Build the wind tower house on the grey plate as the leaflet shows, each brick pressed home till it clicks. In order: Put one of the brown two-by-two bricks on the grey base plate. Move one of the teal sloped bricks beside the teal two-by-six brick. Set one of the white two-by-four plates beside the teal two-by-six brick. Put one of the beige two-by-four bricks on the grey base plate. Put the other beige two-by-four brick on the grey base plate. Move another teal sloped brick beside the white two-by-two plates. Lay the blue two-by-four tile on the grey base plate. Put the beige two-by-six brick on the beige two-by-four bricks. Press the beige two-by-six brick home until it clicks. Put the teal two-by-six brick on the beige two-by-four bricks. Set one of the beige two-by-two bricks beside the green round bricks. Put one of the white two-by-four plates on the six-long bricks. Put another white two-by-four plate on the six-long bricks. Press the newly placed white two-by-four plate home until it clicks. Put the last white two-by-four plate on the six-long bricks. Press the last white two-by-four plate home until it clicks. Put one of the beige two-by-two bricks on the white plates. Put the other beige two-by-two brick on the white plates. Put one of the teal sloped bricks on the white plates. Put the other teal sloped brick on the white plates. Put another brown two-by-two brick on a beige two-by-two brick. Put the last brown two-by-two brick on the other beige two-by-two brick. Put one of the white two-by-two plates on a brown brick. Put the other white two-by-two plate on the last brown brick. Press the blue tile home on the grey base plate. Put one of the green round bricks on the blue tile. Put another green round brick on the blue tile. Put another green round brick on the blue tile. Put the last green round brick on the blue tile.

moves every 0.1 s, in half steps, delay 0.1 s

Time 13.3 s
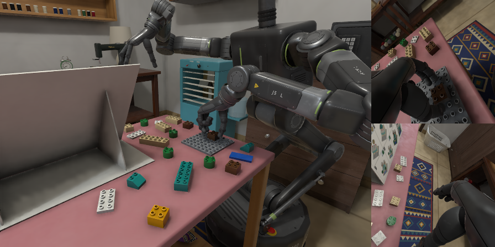C521 R458519458500600500409500458096t515488623i521606624m504606625r487607622l472604602e476501539 L525569415501600502574501432043t515483624i524424625m506425625r490460565l479461558e595535340

L500480496r500500501
hold
hold
hold
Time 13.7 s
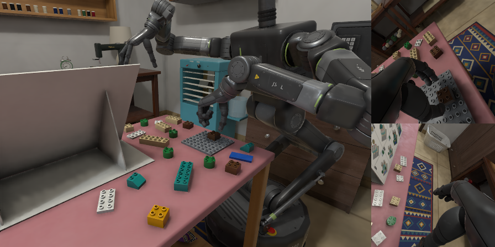C521 R458519458500600500409500458096t515488623i521606624m504606625r487607622l472604602e476501539 L525563415501600502574501432043t515483624i524424625m506425625r490460566l479461560e594533339

Li500499501
Lt500507501i498491502m499509497
Lt500517501i495481501m499524480
Lt500525499i493477499m500530460
Lt500522498i494480497m501520460
Lm501506475
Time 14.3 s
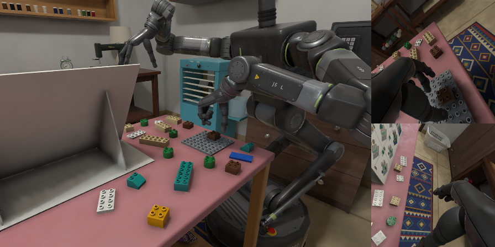C521 R458519458500600500409500458096t515488623i521606624m504606625r487607622l472604602e476501539 L525564415501600502574501432056t515498626i519405627m505450603r490460566l479461560e594533339

Lm501502491
Lm500501494
hold
hold
